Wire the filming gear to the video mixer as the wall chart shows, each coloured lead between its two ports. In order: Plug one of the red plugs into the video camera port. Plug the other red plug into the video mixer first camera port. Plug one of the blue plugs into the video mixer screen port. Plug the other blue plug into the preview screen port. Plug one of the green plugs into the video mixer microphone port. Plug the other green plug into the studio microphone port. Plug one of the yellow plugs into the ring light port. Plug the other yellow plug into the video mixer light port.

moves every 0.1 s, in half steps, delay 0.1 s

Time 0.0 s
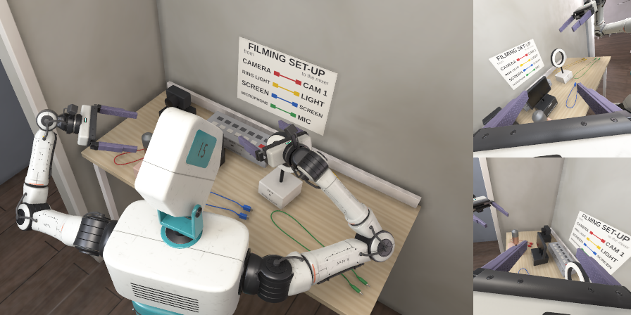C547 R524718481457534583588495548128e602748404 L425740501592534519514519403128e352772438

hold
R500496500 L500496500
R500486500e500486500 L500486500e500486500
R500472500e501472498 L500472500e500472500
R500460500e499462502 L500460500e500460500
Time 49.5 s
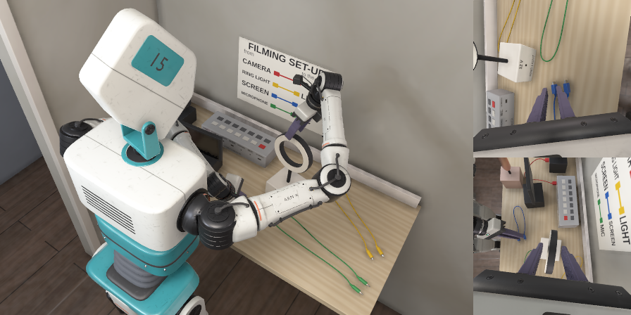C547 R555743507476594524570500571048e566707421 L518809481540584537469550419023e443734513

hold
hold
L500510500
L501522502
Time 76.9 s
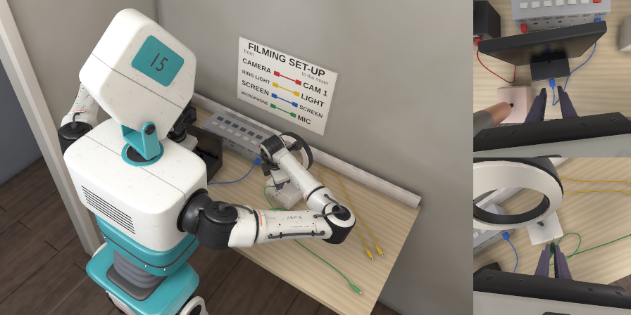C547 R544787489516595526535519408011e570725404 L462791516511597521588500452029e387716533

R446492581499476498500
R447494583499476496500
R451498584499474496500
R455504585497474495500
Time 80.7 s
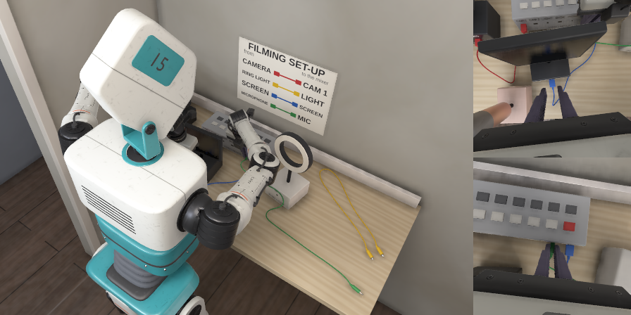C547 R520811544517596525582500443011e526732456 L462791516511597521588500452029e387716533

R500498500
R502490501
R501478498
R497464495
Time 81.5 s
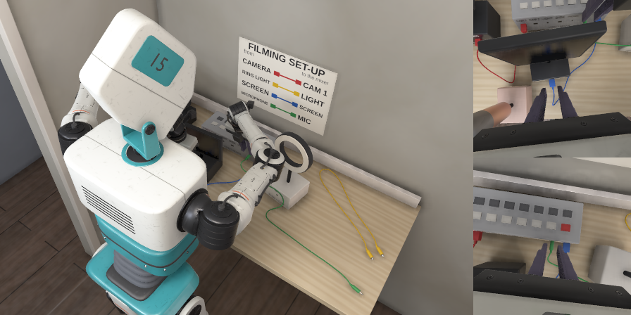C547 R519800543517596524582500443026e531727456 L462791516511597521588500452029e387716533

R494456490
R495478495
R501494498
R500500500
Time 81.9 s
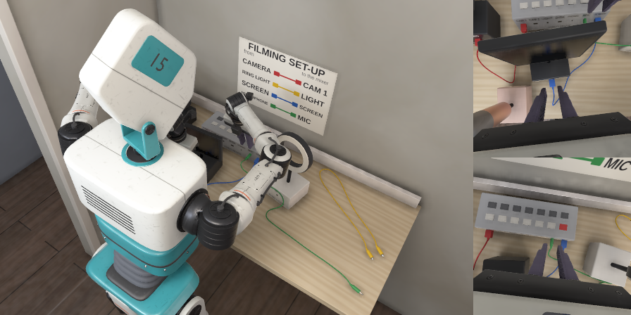C547 R518790541517596524582500443026e534723455 L462791515511597521588500452029e387716533

hold
R501500498
R508498484502506501500
R519496466504512501500
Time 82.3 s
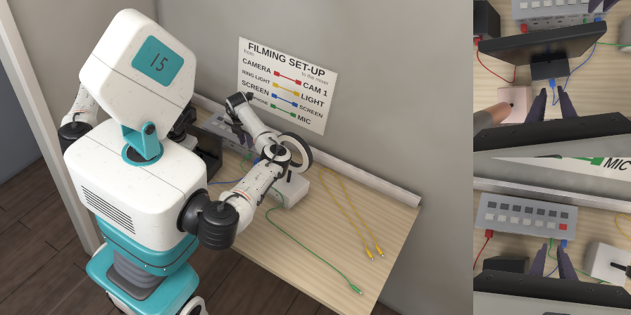C547 R518790541517596524582500443026e534723455 L462791516511597521588500452029e387716533

R532494442507518504500
R546494421509524504500
R552494412509528506500
R552496410506530508500
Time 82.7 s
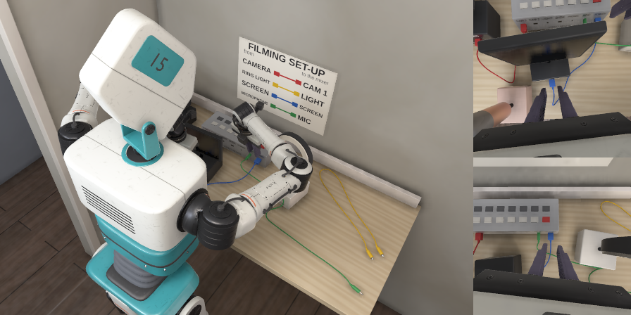C547 R527789527518594528572506431026e548724444 L462791516511597521588500452029e387716533

R554498411506530508500
R556500411506530508500
R558502412504532507500e548500411
R558504412502532507500e539496413
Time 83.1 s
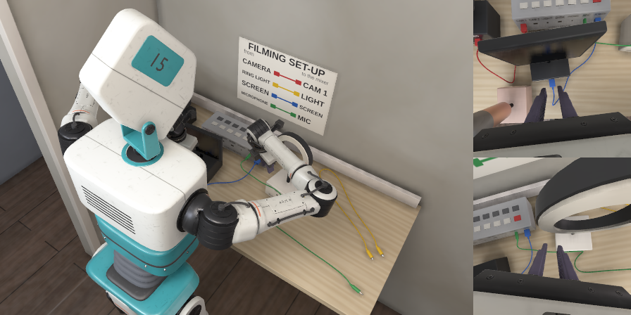C547 R539788507520594529554515417026e562726425 L462791516511597521588500452029e387716533

R558508412502530507500e532498411
R560512414502532507500
R560514414500532506500
R560514414498532506500
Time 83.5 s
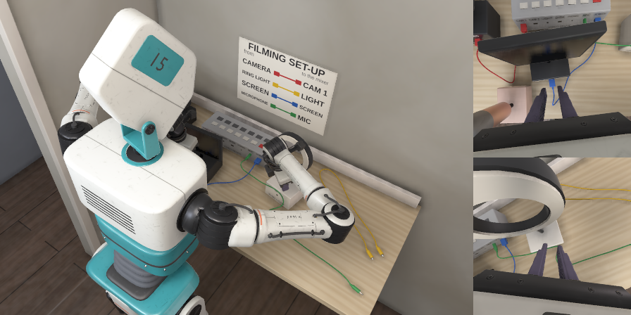C547 R552790487522594527531519407026e570726404 L462791515511597521588500452029e387715533

R560516412499532504500
R560518412499532504500
R562518415499534504500
R562516415497534503500
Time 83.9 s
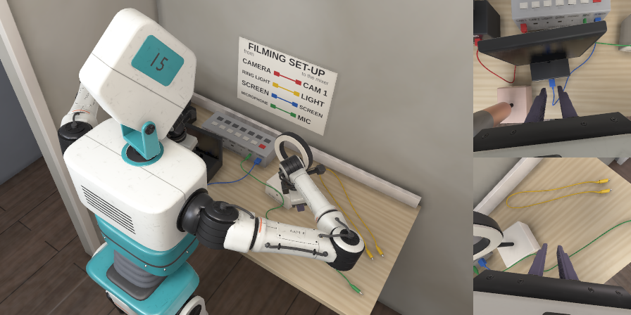C547 R565794468524595521506520402026e572724384 L462791515511597521588500452029e387715533

R560514412495534503500
R559512410493534502500
R559512410493536502500
R560510412491536502500
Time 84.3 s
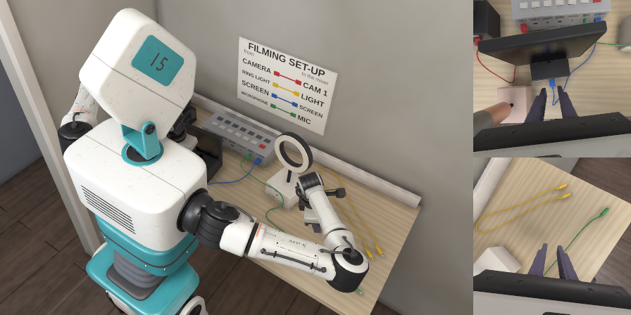C547 R579797448526596511479517404026e570720368 L462791516511597521588500452029e387715533

R561512410489536501500
R557514409489536503500
R557520409489536503500
R556524411487536501500
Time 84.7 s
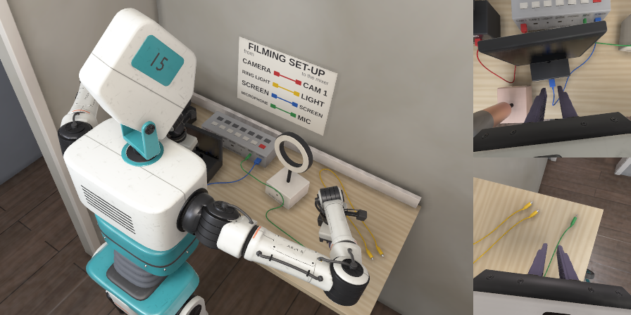C547 R592800428525597497453509412026e567716359 L462791516511597521588500452029e387715533

R553532415487536501500
R547538421487532501500
R536532441490524499500
R522522464494516498500
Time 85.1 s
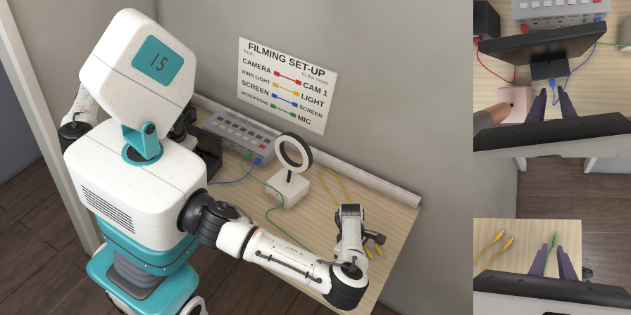C547 R603807410521596482432501427026e566715356 L462791516511597521588500452029e387715533

R510510484
hold
R500500500500500500500
R500500500
hold
R499510502
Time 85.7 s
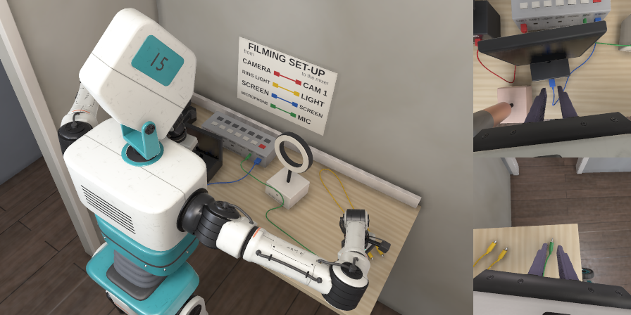C547 R605809406520596479428500430026e566716356 L462791516511597521588500452029e387715533

R499520502
R500528500
R500532500
R500530500e505504512
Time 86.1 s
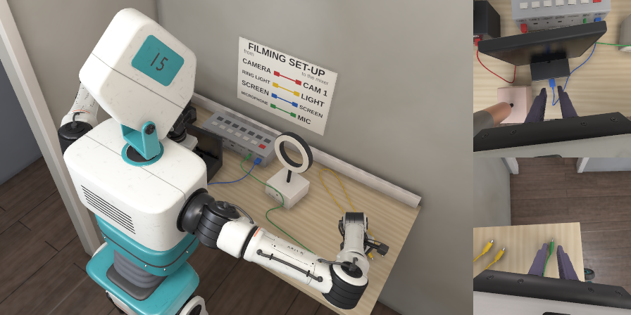C547 R605814407520596479428500430026e566717357 L462791516511597521588500452029e387715533

R500526500
R502518501
R501512498
hold
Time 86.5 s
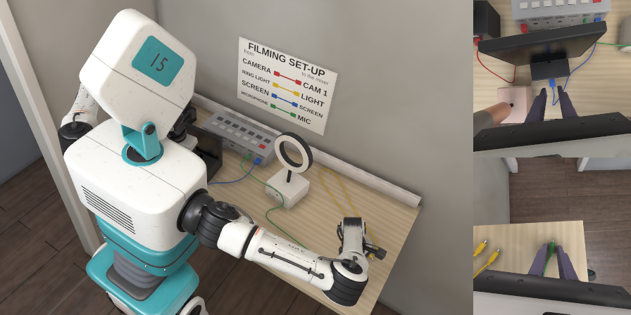C547 R605819406520596479428500430026e567718359 L462791516511597521588500452029e387716533

hold
R500500500500500500474
hold
hold
hold
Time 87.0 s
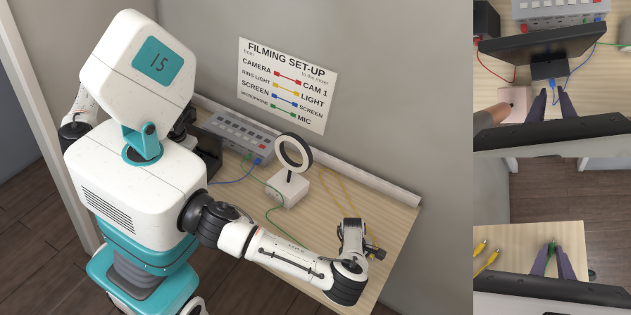C547 R606819406520596479428500430012e567718360 L462791516511597521588500452029e387716533

hold
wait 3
R497486505500498500500 L505486505501500498500
R493468511501496498500 L510470511500502494471
R484450523505492497500 L515448521500502492500e484472500
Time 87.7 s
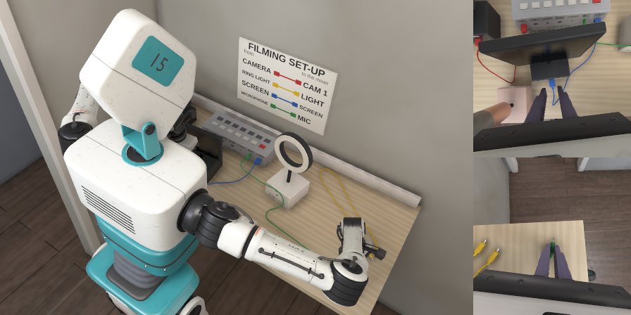C547 R605817407521596480429501430010e567717359 L463788516513597521587499451029e386714533

R469438537507488498500 L523428529501502490500e485460500
R458442549509486498500 L527416532501502490500
R448454557511484499500 L527414532500500492500
R439466560513484499500 L529422539502500494500
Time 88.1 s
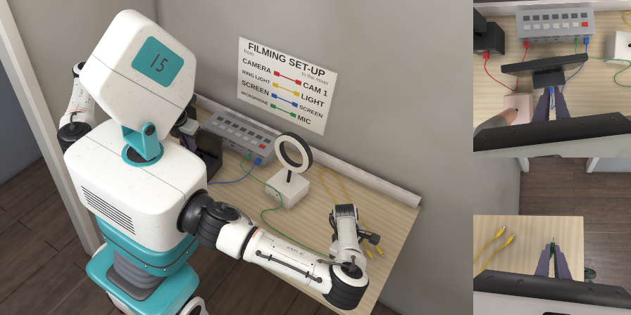C547 R599806415525596486435506424010e566715356 L467774522519596521586494450001e384708533

R434476561515484500500 L533432546503500495500
R430482560515482500500 L539442556
R429486558512482501500 L541454558
R425488557510482501500 L531468545501500498500
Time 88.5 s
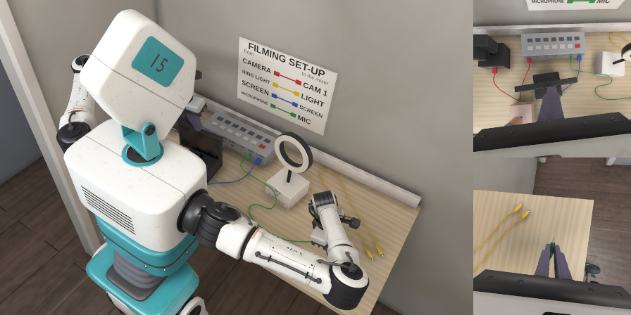C547 R582799430527596501447516417010e566715357 L476757533523595522586491450000e388701533

R424488554510482501500 L521480530503500497500
R422486552510484501500 L509490515
R423486550508484500500e512514540
R423484550504484501500e515516554
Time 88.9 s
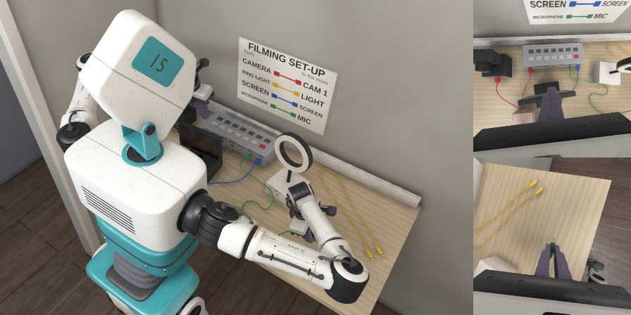C547 R567797441526596511457522412010e568718362 L480754539524594523586490450000e390701533

R425482551502484501500
R427480551500486500500
R427478551496488499500
R427482549494488498500
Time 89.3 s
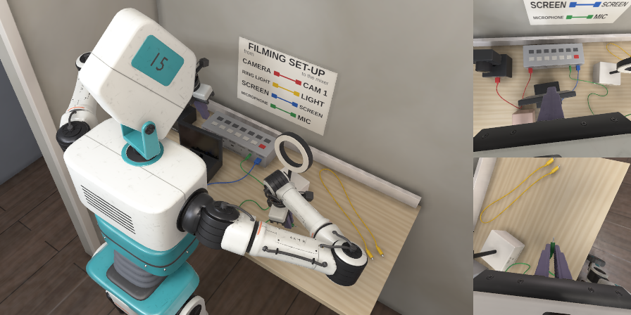C547 R550793452525596516468524408011e571723376 L480754539524594523586490450000e389700533

R427488549495488497500e496520611
R427496549495488497500
R432504546495488497500
R450510534494492498500
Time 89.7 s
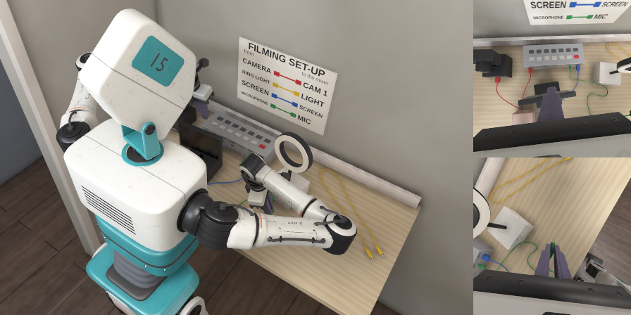C547 R534790463526596514477520405010e570729401 L480754539524594523586490450000e390700533

R467508522498496499500
R485506510
R496502501500498500500
hold
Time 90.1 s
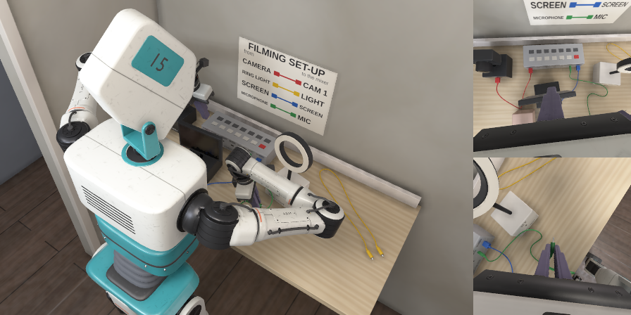C547 R526792468526596513481518403010e566732412 L480754539524594523586490450000e389700533

R500500500
B500500501
B500500506
B499500516
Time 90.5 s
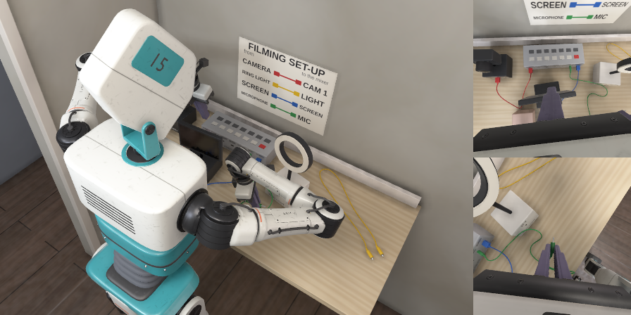C547 R526792468526596513482518403010e566732412 L479754539524594523586490450000e389700533

B498500528
R498498501 L498498501 B497500539
B497500549
B496500557
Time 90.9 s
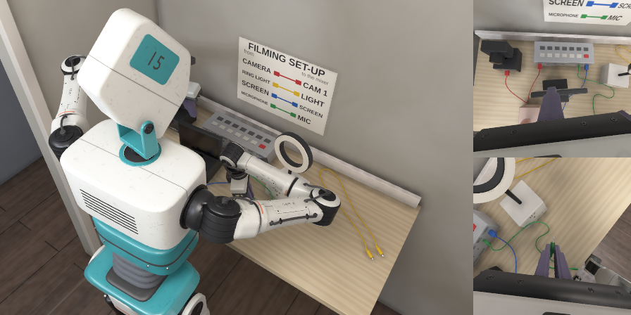C547 R519792476525596515492518402010e565732422 L466754542522594526591490459000e379700528

L498500499 B496500564
L498500499500498500500 B495500570
B495499573
R499500502 B495499575
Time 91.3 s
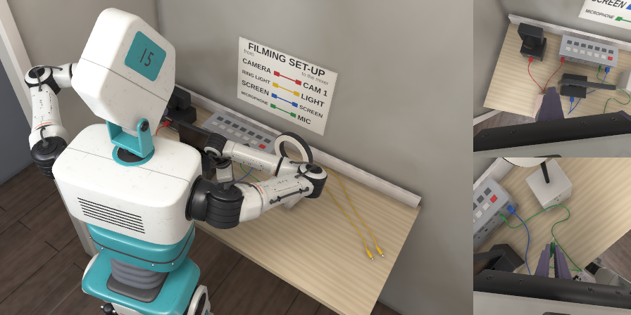C547 R503792490521596520512517402011e560732445 L438754543516594530597490479000e356700513

B495500575
B495500573
B495500569
B496500563
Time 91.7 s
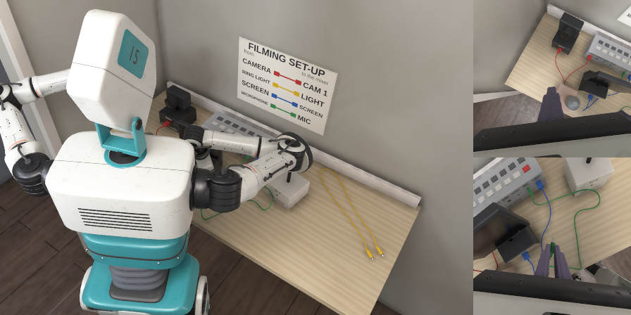C547 R483792500516596524534517408011e548732470 L406754537509594533599490502000e335700489

B497499556
B497499548
R502500499 L502500501 B497500538
B498500528
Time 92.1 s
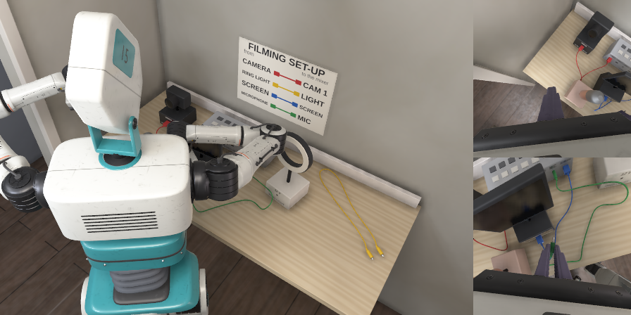C547 R467792505512596526549517415011e535732487 L386754529503594533598490519000e322700468

B499500516
R502502501 L503500503
hold
L500500500500502500500
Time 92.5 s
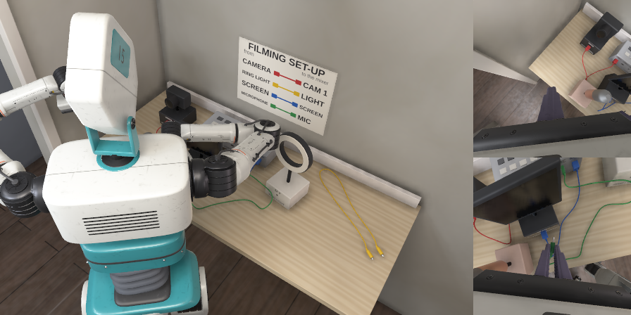C547 R463792506511596527552518417011e531732492 L381754526502594534597490523000e319700461

hold
hold
hold
R484492498499496504500 L513512507500506500500
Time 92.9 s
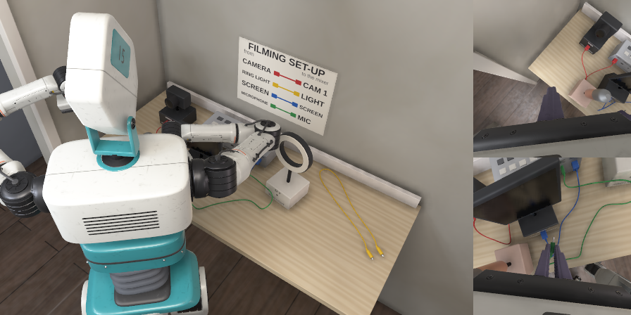C547 R463792506511596527552518417011e531732492 L381754526502594534597490522000e319700461

R464484495500490508500 L527528515501512498500
R438486492500482515500 L547548527499520498500
R414492488499476518500 L563564535499528496500
R405508483498474516500 L573572538497536487500
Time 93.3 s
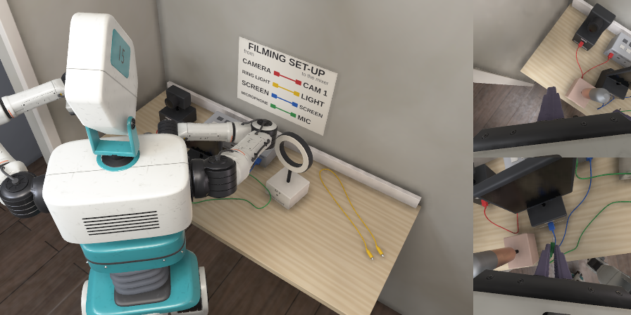C547 R453789504500596527559522422011e528732493 L389761531507594532599489510000e322703464

R403520483499476510500 L573572536495540480500
R406526481499478504500e421514518 L569566530493542471500
R410530481497480495500 L564560525491542463500
R415538486497482487500 L565560521493542457500
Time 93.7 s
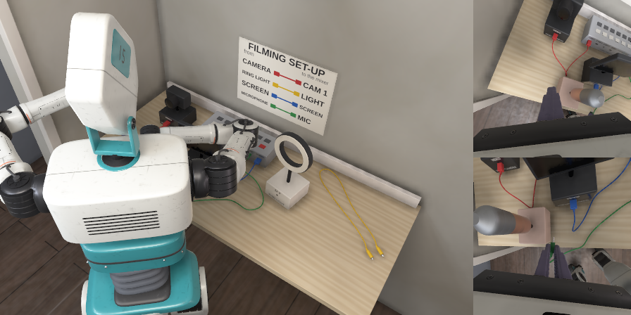C547 R432794500491596525571524434011e514736497 L405777538532592521594472481000e329714470

R420546491499484479500 L568562516493540457500
R429552496501486473500 L574562511494534461500
R442556501501488471500 L573556507497528466500
R460548502502492476500 L555542504500520475500
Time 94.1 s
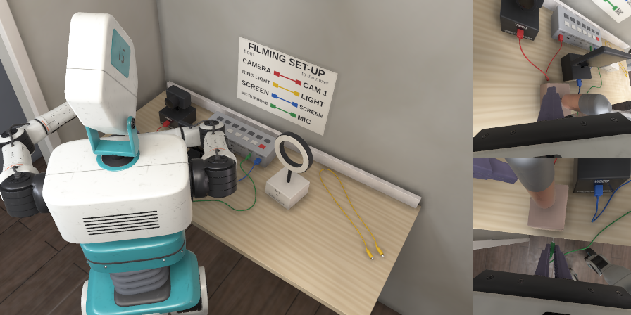C547 R414805499507597523581508443011e487739498 L420791541562579502572444460000e340730474

R479534503502496484500 L534528503502512486500
R493518502 L518514501502506494500
R500506500500500500500
hold
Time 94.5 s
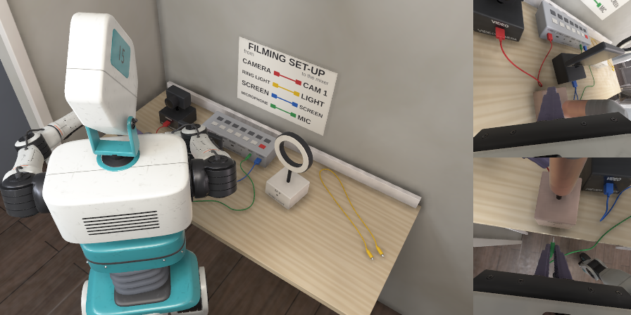C547 R410811499516596525583500445011e473740494 L427796541569572496563437454000e350737476

L498500499500498500500
hold
hold
R505500512 L498508499
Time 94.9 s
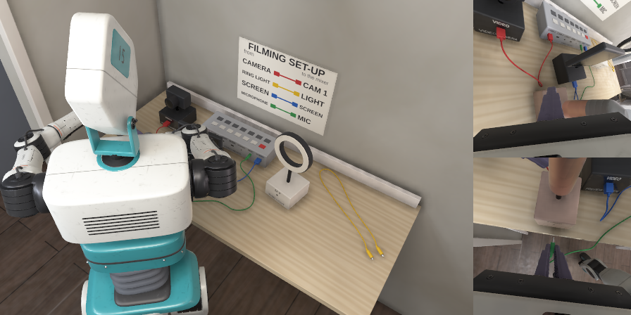C547 R410811499516596524583500445011e474740495 L427796541569572497563438454000e349737476

R510500523 L498516499500502500500
R513500528 L498520501
R513500528500502500500 L498520501
R512500524 L498518499
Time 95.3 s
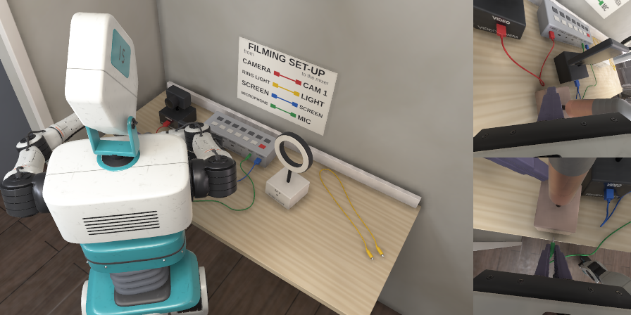C547 R413811504516596524583500444011e476739496 L426799541569572496563437454000e350738476

R511500520 L498514499
R510500517 L500512500
R510500515 L500514500
R512500518501500498500 L500516500
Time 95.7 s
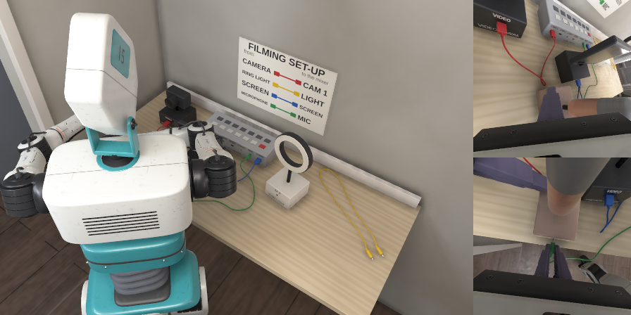C547 R415811507515596524583500444011e479739496 L426801541570572496562437453000e351739476

R513500520
R513500520
R513502522
R513502520
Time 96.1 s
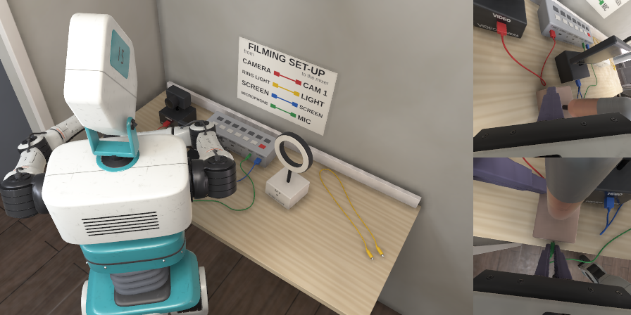C547 R415811508515596522583500445011e480738497 L426801541570572496562437453000e352739476

hold
R504502507
R500500500
R497500497
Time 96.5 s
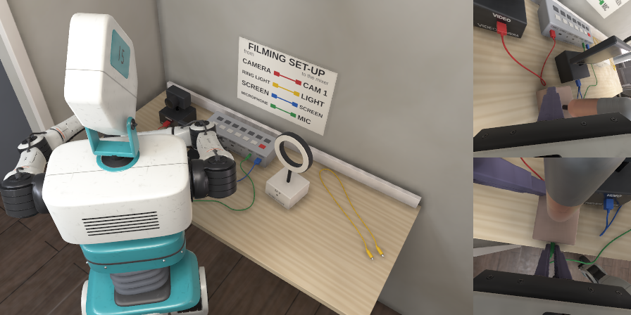C547 R416811509516596524583500444011e480738497 L426801541570572496562437453000e352739476

R497500495
hold
R497500495
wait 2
R499500498498500499515 L500504500
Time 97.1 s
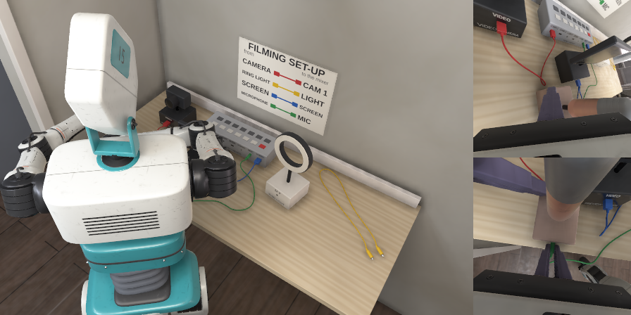C547 R416811509517595525583500444010e479738497 L426801541570572496562437454000e352739476

R500500500 L500490500
L500468500
R499498502 L500448500
R500490500 L500446500
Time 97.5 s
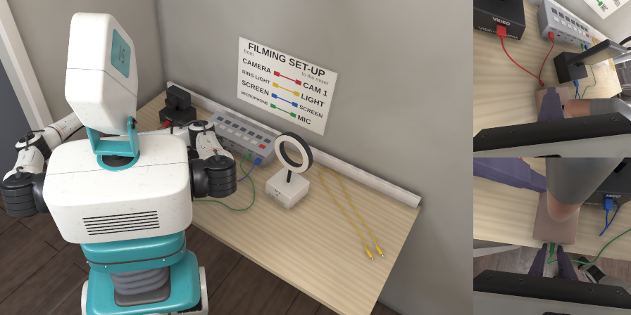C547 R416811509517596524583499444025e479738497 L426796541569572496563437454000e350738476

R500478500 L500456500
R499464498 L500474500
R496452493
R494442490
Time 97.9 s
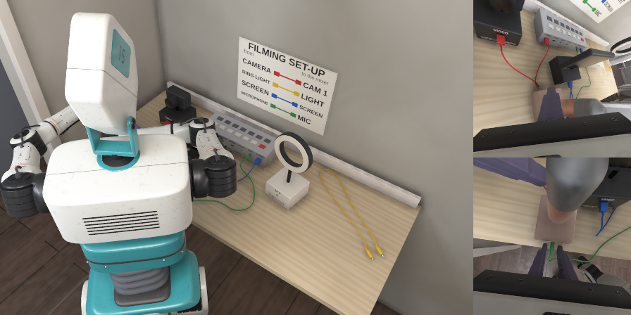C547 R416805509517596524583500444026e479736498 L426788541569572496563438453000e347734476

R490438489e491458512
R492446490500500500500e488446513
R496458493e493452511
R497478495e497472505
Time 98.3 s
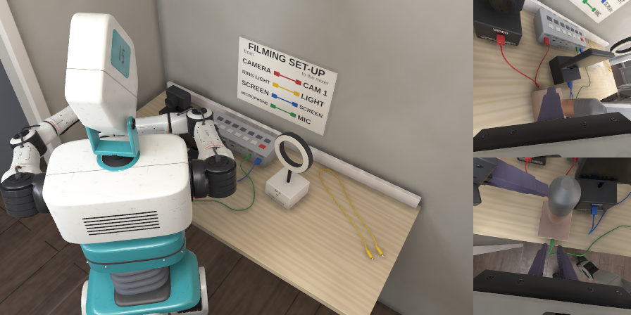C547 R414792507516596524583500444026e478727500 L426788541569572496563438454000e347734476

R499494498
hold
hold
R512500495500498508500 L493498502504498507500
R526498488500498516500 L481494508509496515500
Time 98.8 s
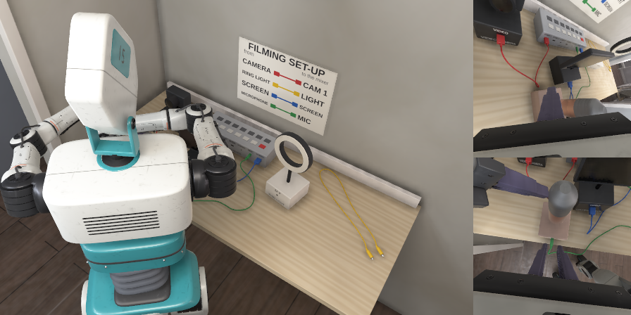C547 R414790506517596524583500444026e477724501 L426788541569572496563438454000e347734476

R544498481499496529500 L468488512514494526500
R559496472499494537500 L454484517519492538500
R567494466499496535500 L445478521522490543500
R564494467498498531500 L439476521523490545500
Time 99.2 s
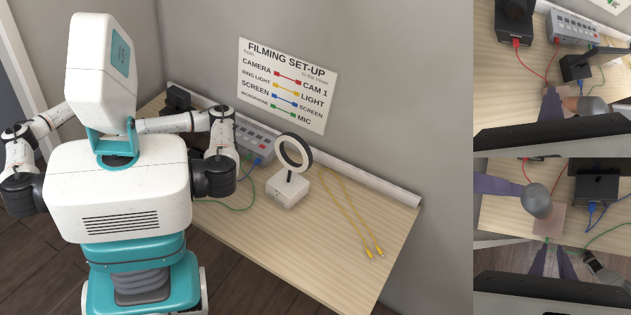C547 R423790502496597524583517447026e499727502 L419786544553584507576456451000e342727476

R548496473499498520500 L430474521523490545500
R534498482500498508500 L425470524522490543500
R515500491499500502500 L421464525519494538500
L421464525514498533500
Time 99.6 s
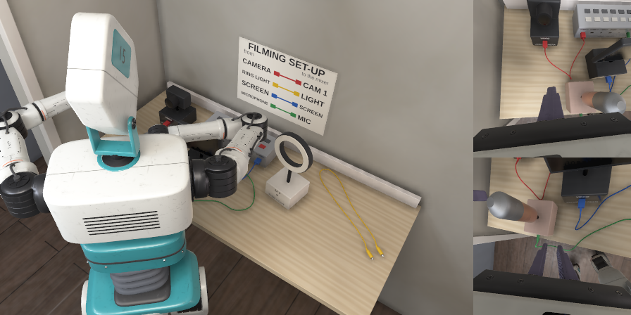C547 R434788496479595524580531448026e521729497 L404780549521594527588494453000e338714476

R500500500 L439472519508498523500
L464484511505500512500
L484492504
L496498501501500502500
